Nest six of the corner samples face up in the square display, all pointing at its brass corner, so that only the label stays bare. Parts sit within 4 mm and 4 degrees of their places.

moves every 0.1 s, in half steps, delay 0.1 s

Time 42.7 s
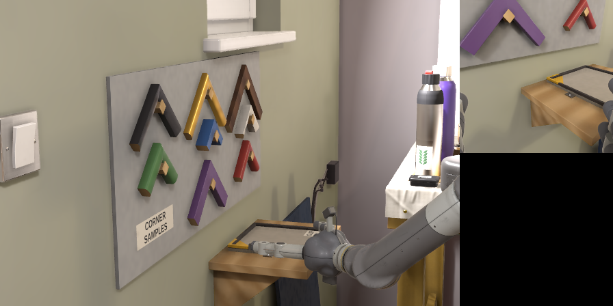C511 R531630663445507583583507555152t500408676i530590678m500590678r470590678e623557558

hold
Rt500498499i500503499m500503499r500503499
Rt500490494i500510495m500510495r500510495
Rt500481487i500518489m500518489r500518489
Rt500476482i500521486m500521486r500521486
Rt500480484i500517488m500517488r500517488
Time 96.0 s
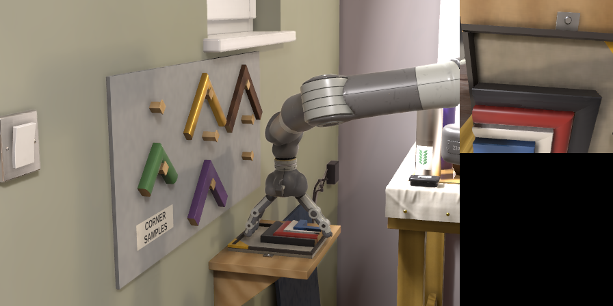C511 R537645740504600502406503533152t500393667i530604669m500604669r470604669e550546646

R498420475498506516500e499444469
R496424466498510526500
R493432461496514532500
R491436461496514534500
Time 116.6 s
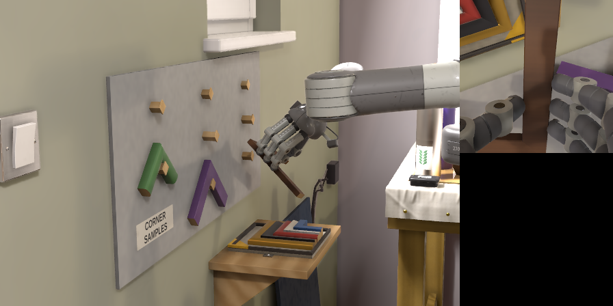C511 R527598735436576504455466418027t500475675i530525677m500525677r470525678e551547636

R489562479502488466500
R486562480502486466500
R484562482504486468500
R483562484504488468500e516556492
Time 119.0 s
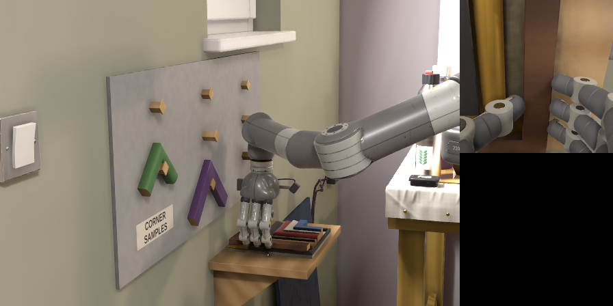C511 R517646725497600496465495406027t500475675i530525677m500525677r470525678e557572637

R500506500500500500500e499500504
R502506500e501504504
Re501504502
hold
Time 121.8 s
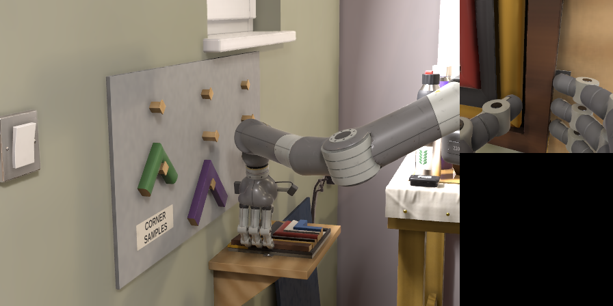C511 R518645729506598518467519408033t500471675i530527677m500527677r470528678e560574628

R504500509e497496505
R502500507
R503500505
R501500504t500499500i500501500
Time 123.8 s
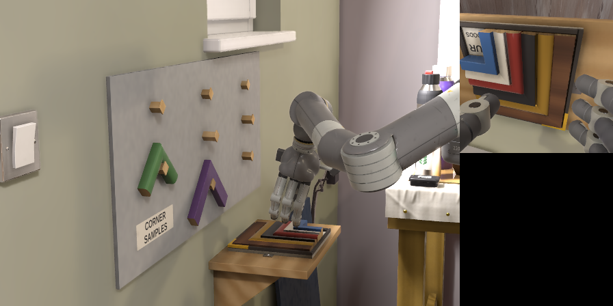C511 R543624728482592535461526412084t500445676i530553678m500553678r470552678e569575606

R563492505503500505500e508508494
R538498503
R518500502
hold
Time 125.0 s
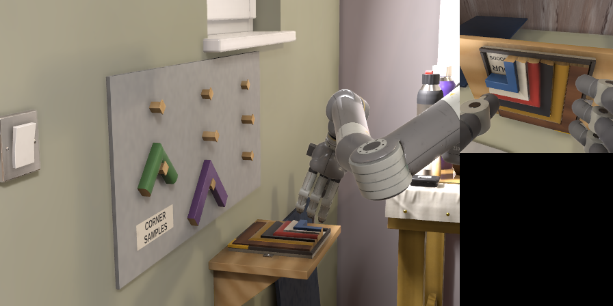C511 R556622729479590537460527412084t500445676i530553678m500553678r470552678e570576606

hold
hold
hold
hold
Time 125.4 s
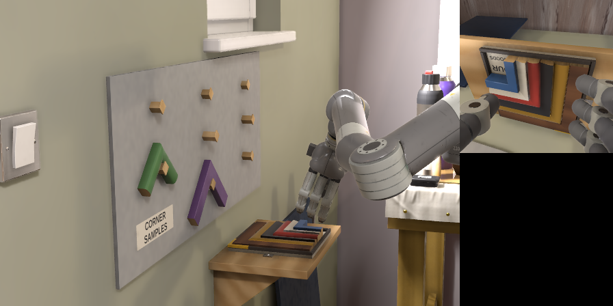C511 R556622729479590537460527412084t500445676i530553678m500553678r470552678e570576606

done
